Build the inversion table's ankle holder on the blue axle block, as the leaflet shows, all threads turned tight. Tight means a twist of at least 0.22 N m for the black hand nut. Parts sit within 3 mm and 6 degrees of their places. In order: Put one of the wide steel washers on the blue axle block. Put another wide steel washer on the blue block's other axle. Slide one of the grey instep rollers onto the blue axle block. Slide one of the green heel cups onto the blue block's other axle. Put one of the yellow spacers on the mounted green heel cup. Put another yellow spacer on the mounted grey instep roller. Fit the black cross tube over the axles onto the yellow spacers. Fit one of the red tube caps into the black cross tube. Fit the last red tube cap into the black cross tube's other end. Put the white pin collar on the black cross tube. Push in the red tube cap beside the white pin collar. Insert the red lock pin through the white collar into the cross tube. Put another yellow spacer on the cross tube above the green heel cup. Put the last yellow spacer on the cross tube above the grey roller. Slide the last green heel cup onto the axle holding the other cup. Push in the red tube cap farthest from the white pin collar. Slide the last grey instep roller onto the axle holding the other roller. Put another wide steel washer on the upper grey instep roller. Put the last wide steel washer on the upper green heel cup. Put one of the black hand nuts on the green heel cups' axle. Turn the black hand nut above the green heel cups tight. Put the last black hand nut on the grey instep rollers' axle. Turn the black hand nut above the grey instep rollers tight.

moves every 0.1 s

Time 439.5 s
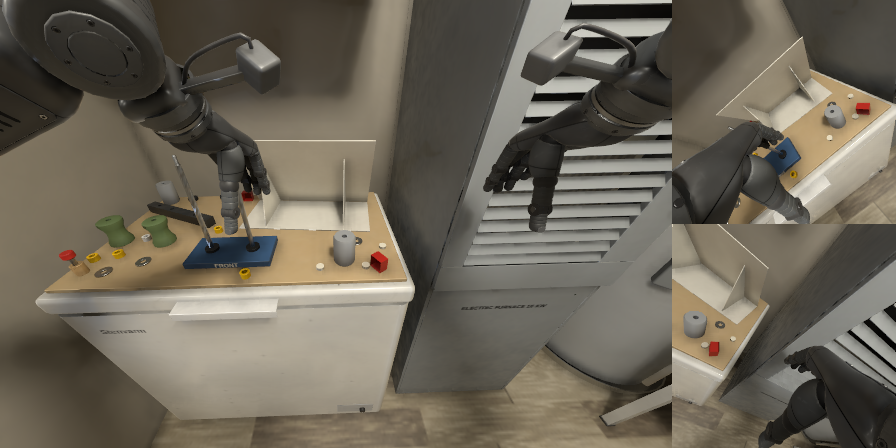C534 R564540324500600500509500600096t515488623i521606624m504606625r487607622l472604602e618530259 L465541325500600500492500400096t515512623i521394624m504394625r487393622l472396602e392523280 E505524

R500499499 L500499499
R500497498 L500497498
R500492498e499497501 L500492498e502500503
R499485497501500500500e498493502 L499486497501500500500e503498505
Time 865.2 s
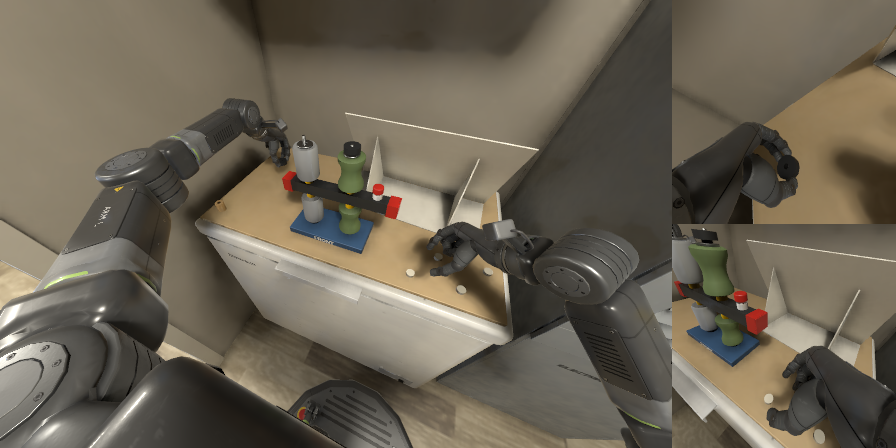C547 R548600317451587508515500599032t516515624i515579625m506543574r490540566l478539559e606606238 L448606425500600500468500405029t515475624i524431625m506432625r490457556l478458550e416557327 E523544

hold
L504490492500501500500
L508481485500502500500
L512469478500503500500
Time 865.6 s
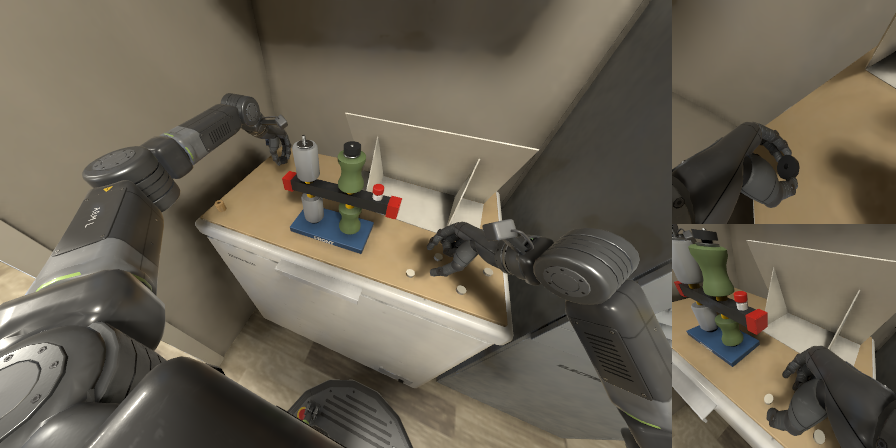C547 R548600317451587508515500599032t516515624i515579625m506543574r490540566l478539559e606606237 L450602422500600500467500406029t515475624i524431625m506432625r490457556l478458550e413556326 E523544

L515462473500503500500
L518457469500503500500
L519457467500504500500
L519456467500505500500
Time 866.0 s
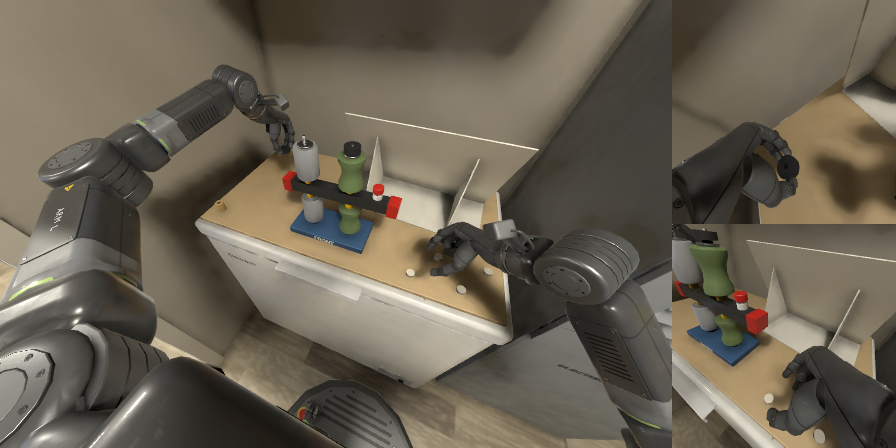C547 R548600317451587508515500599032t516515624i515579625m506543574r490540566l478539559e606606238 L457584408500600501461501408029t515475624i524431625m506432625r490457556l478458550e406550322 E523544

L518456467499505500500e492483494
L519455467499504500500
L519456467500504500500
L519456467500504500500
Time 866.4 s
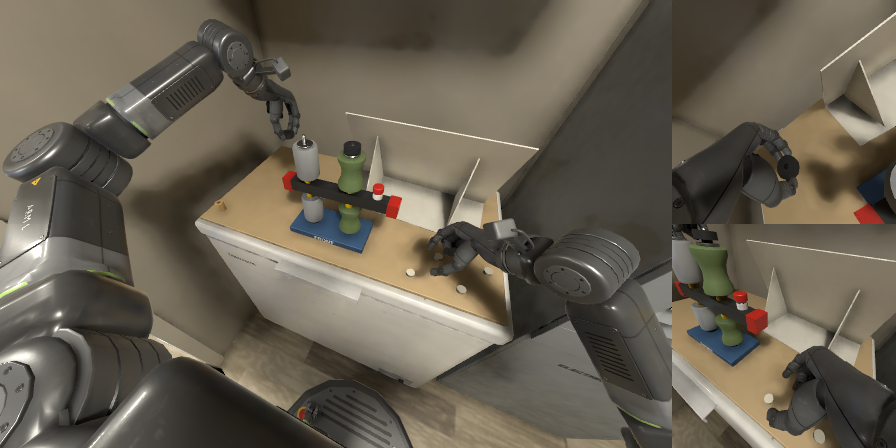C547 R548599317451587508515500599032t516515624i515579625m506543574r490540566l478539559e606606238 L464568397500600501456501410029t515475624i524431625m506432625r490457556l478458550e403544320 E523544

L519458467499504500500
L521460464499505500500
L523466461499506500500
L524475459500506500500e501488498
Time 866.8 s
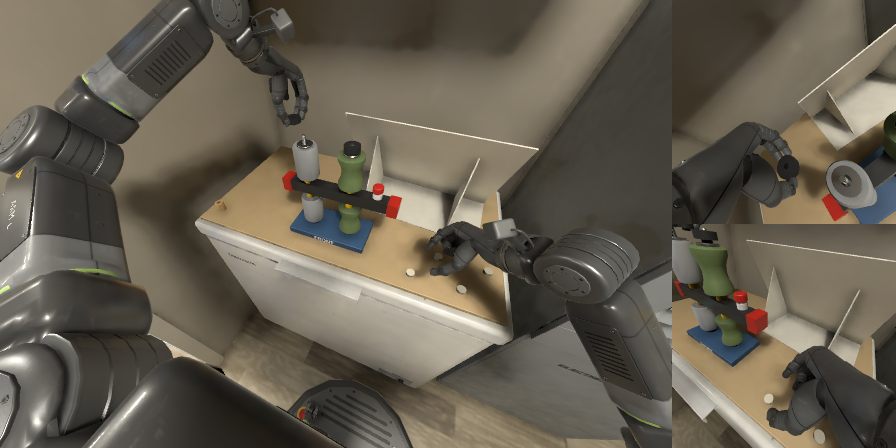C547 R548599317451587508515500599032t516515624i515579625m506543574r490540566l478539559e606606238 L472552382500600500450500413029t515475624i524431625m506432625r490457556l478458550e404538319 E523544

L523484459500505500500e500491498
L518491467500504500500e501493499
L513496476
L507499488499501500500
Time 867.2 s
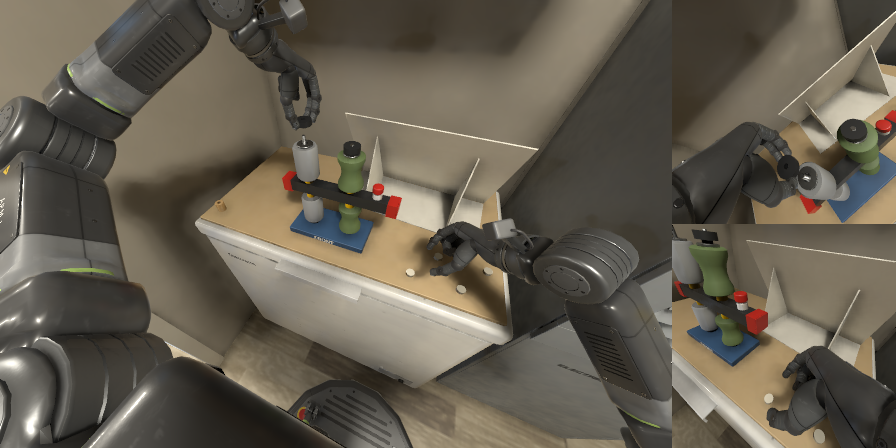C547 R548599317451587508515500599032t516515624i515579625m506543574r490540566l478539559e606606238 L480548369500600501445501416029t515475624i524431625m506432625r490457556l478458550e403536319 E523544

hold
hold
L500499499
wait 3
L500499498
hold
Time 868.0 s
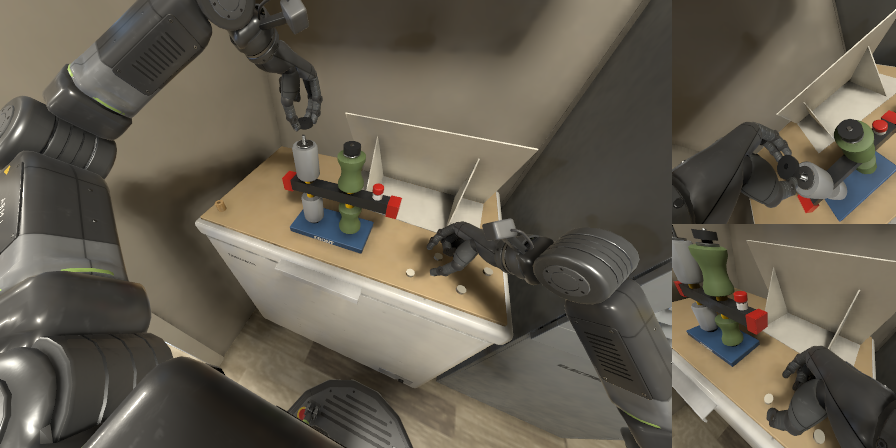C547 R548600317451587508515500599032t516515624i515579625m506543574r490540566l478539559e606606238 L481548368500600500445500416029t515475624i524431625m506432625r490457556l478458550e404536319 E523544

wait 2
L500499498
L499500496
L499500494
L499500493
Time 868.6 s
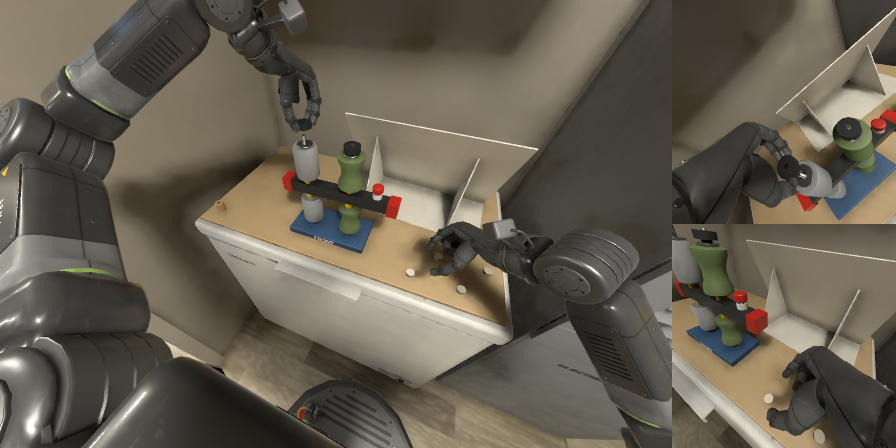C547 R548600317451587508515500599032t516515624i515579625m506543574r490540566l478539559e606606238 L480549367500600500445500416029t515475624i524431625m506432625r490457556l478458550e403536318 E523544

L499500493
L499500494
L500501495
L500503497
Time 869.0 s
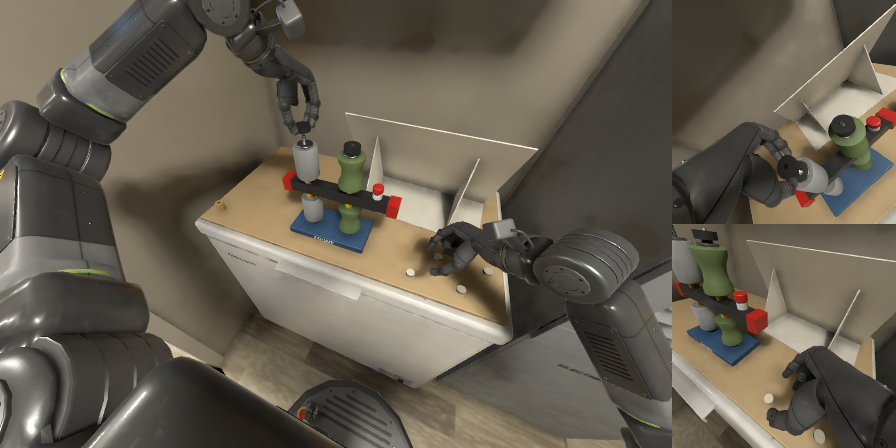C547 R548600317451587508515500599032t516515624i515579625m506543574r490540566l478539559e606606238 L480549365500600500445500416029t515475624i524431625m506432625r490457556l478458550e402536318 E523544

L500504498
L500505499
L501505499
L501505499
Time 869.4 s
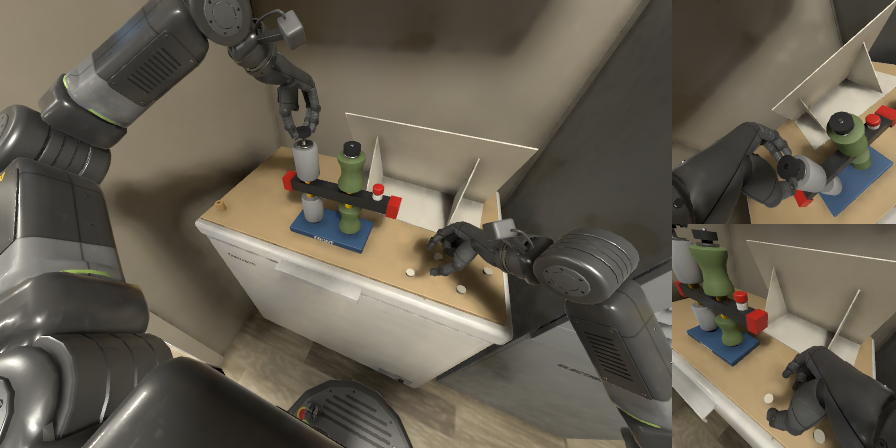C547 R548600317451587508515500599032t516515624i515579625m506543574r490540566l478539559e606606238 L480552365500600500445500416029t515475624i524431625m506432625r490457556l478458550e401538317 E523544

L500504498
L500504498
L500504499501500499500
L500503499
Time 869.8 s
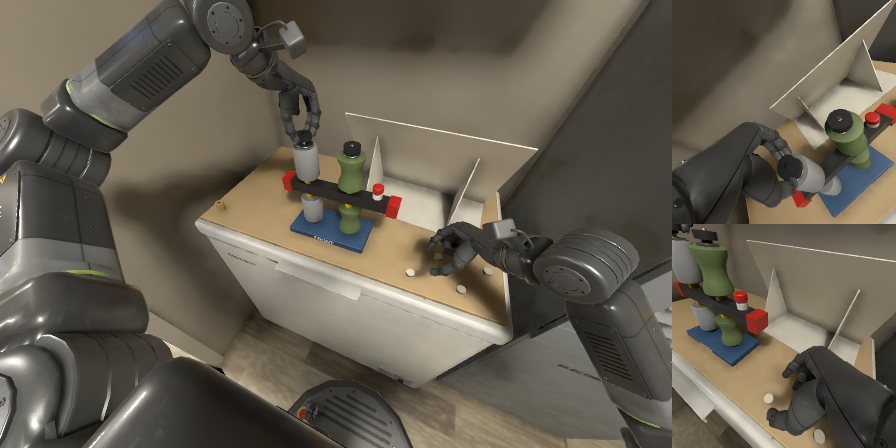C547 R548600317451587508515500599032t516515624i515579625m506543574r490540566l478539559e606606238 L480554365501600500445501416028t515475624i524431625m506432625r490457556l478458550e400539317 E523544

L500498499500500500500
L500498499499500501500
Lt502485497i498510498
hold
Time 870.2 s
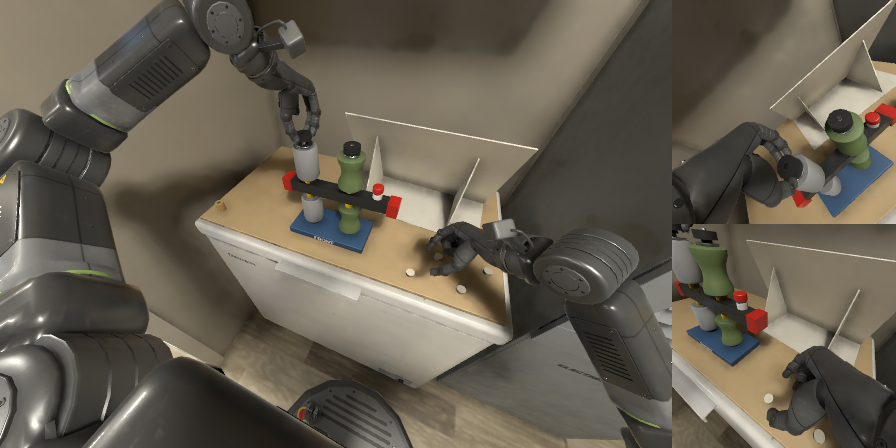C547 R548600317451587508515500599032t516515624i515579625m506543574r490540566l478539559e606606238 L480554365500600500445500416029t515475624i523431625m506432625r490457556l478458550e400538317 E523544

hold
hold
L500499499500502500500
L500498499501505500500
L500498498501510500500
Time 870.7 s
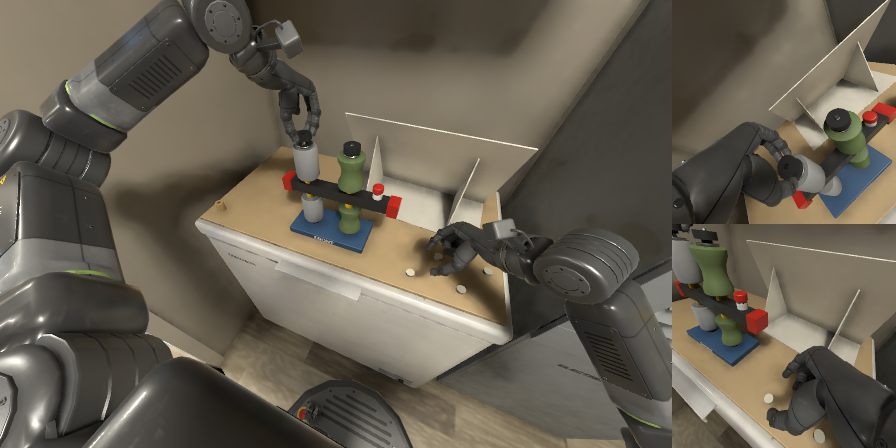C547 R548600317451587508515500599032t516515624i515579625m506543574r490540566l478539559e606606238 L480554365500600501441501419029t516475624i523431625m506433625r490457556l478458550e400539317 E523544

L500498498500517500500
L500498499500532500500
L500498499500548500500
L499498499500556500500t499485496i499510497m501506498
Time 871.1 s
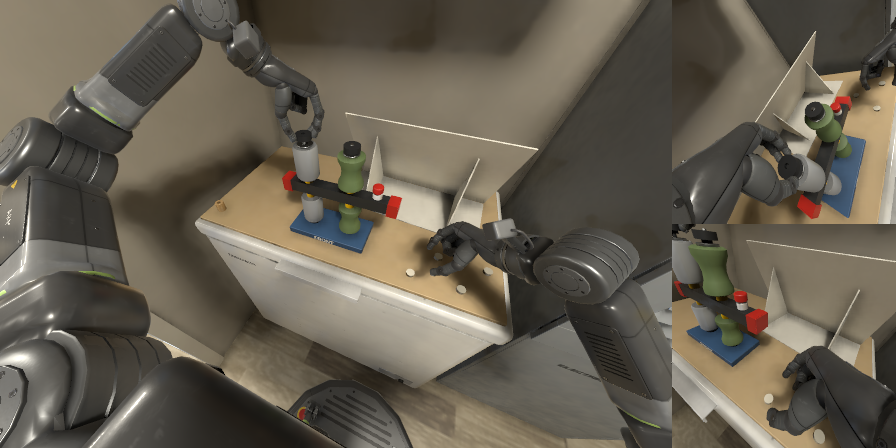C547 R548599317451587508515500599032t516515624i515579625m506543574r490540566l478539559e606606238 L480553365500600500413500451028t516475624i523431626m506432625r490457556l478458550e400541318 E523544

L499498499500557500500e523502516
L500499499501557500500
L500498499501557500500
L500498499500551500500
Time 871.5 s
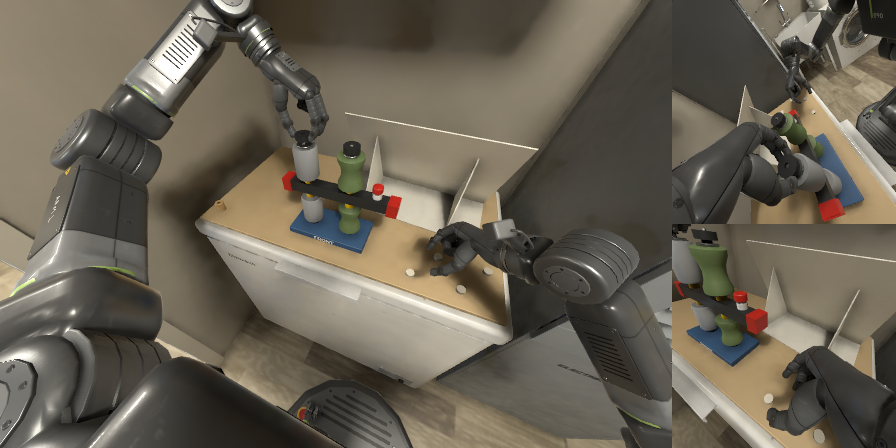C547 R548600317451587508515500599032t516515624i515579625m506543574r490540566l478539559e606606238 L480554365501600500408501539029t515474624i523430625m507431625r490457556l478458550e413542326 E523544

L500498500500540500500
L499498499500523500500e522494507
L499498499
hold
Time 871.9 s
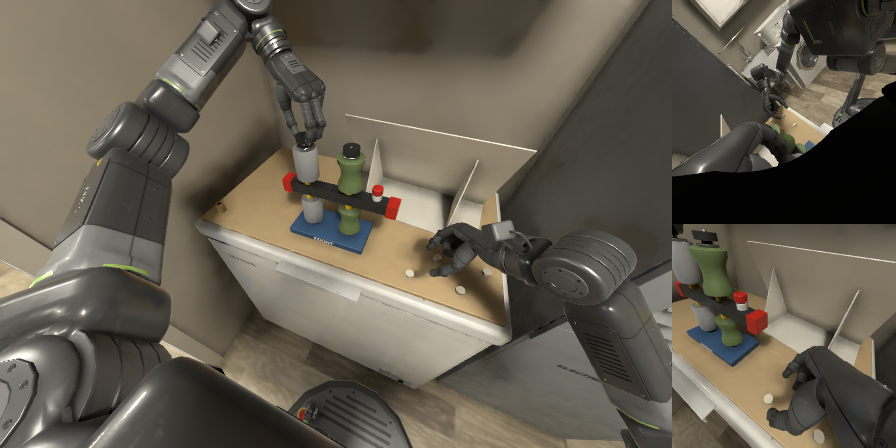C547 R548600317451587508515500599032t516515624i515579625m506543574r490540566l478539559e606606238 L480554365501600500423501564029t515474624i524430625m507431625r490457556l478458550e423541330 E523544

hold
L499498499500497501500t500490497i499508498m500506498
L499498499501491501500t500497499i500503499m500502499
L499498499501478501500t500501500i500499500m500499500
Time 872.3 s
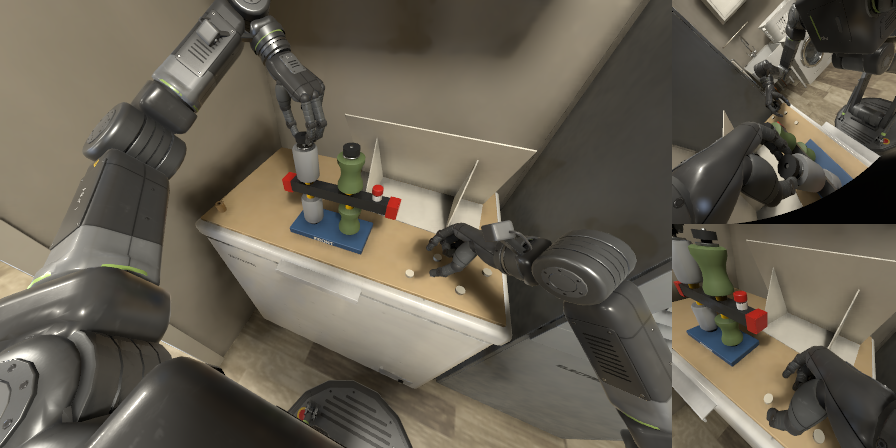C547 R548600317451587508515500599032t516515624i515579625m506543574r490540566l478539559e606606237 L480554365501600500418500557030t514475624i524430625m507430625r490457556l478458550e422541329 E523544

L498498499500464501500i500498500m500499500
L498498499500453501500t501501500i500498500m500499500e460503482
L499499498500447500500t501502500i500498500m500499500
L500499498501445500500t500503500i499498500m500499500
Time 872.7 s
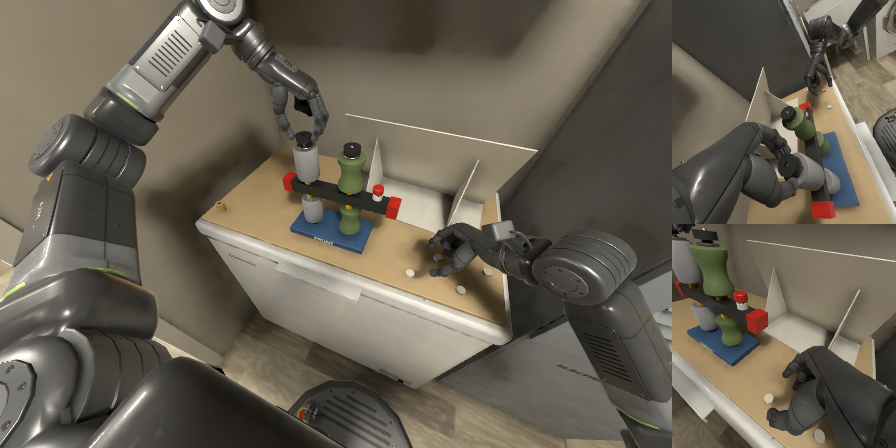C547 R548600317451587508515500599032t516515624i515579625m506543574r490540566l478539559e606606238 L479554365499600499400499494035t515477624i524427625m507427626r490457556l478458550e408542323 E523544

L501499498501445500500t500502500m500499499
L502498498501447499500e481493485
L502499497501447499500t500501500i500501500m500499500r500501501l500500501
L502499497500446500500r500502504l500502504
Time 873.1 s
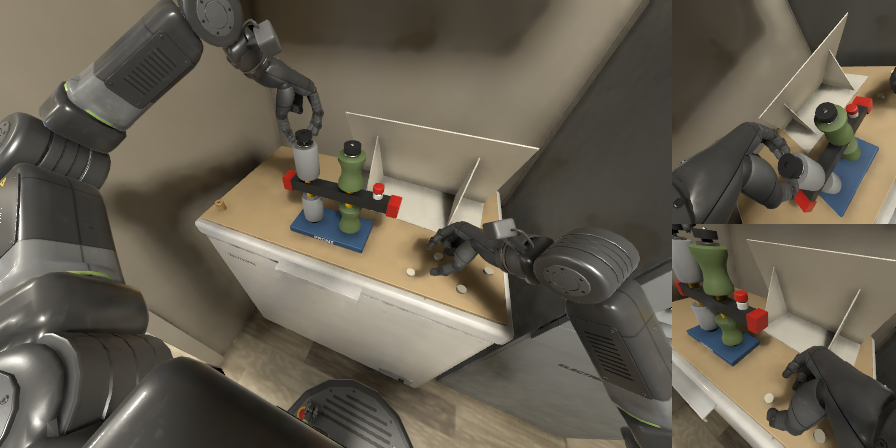C547 R548599317451587508515500599032t516515624i515579625m506543574r490540566l478539559e606606238 L479553365500600500433500426037t515479624i523426625m507427625r490458556l478458551e400539317 E523544

L502498498500446500500m499500500l501503504
L502498499500446500500r500501506l501501503e520483510
L502499499500448500500l501502503
L502498498501456500500r500500502l501502503
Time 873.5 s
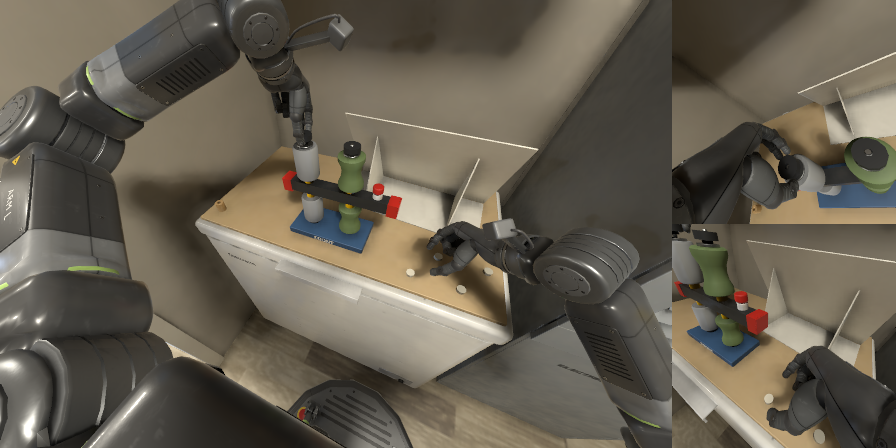C547 R548599317451587508515500599032t516515624i515579625m506543574r490540566l478539559e606606238 L480553365500600500495500400037t515479624i523427625m506427625r490459562l479461555e407533321 E523544

L502499498500467501500r500500502l501501503e523484508
L501499499500482501500r500500502
Lr500500502
L499499498500499500500r500500502l500500501
